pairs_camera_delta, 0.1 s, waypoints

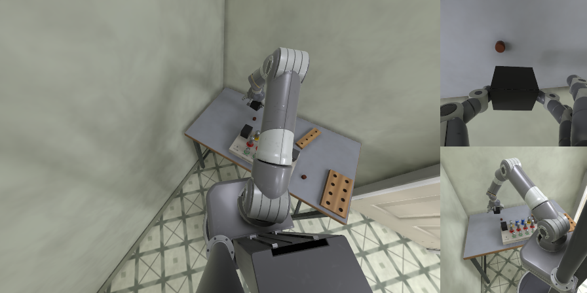R 266 -323 1071, 22 15 96, -75 -60 27, 64, tips 0 -45 175, 30 99 175, 0 42 178, -30 99 175. Camera 1727, 0 -48 -87

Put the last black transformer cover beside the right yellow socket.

position x=+78 y=+121 z=-97 rotation rx=-1.0 ry=+15.4 rz=+27.7 grip=-14 thumb thumb_x=+0 thumb_y=+26 thumb_z=-6 index index_x=+0 index_y=-2 index_z=+1 middle middle_x=+0 middle_y=-37 middle_z=-11 ring ring_x=+0 ring_y=-2 ring_z=+1
